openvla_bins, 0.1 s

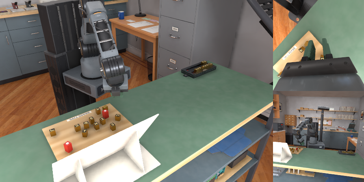R -82 7 930, 0 48 87, 100 -4 3, 24. Base. Camera 1442, -2 -86 -51

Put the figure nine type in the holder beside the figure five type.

111 136 114 128 120 123 65 128 128 128
